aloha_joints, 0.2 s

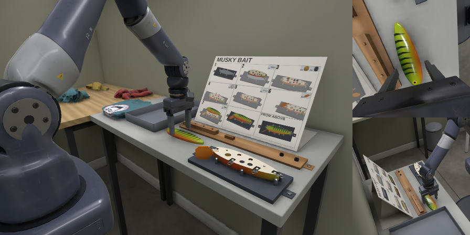R joints -12 48 83 0 48 102, 532 106 31, 0 0 -100, -100 0 0, 72. Torso joints 524. Base. Camera 40 -438 332, 62 71 -33, 74 -67 -6
[-0.218, 0.839, 1.456, 0.005, 0.845, 1.784, 0.66, 0.524, 0.000, 0.000, 0.000]

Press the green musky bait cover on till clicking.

[-0.215, 0.865, 1.457, 0.004, 0.819, 1.785, 0.66, 0.524, 0.000, 0.000, 0.000]
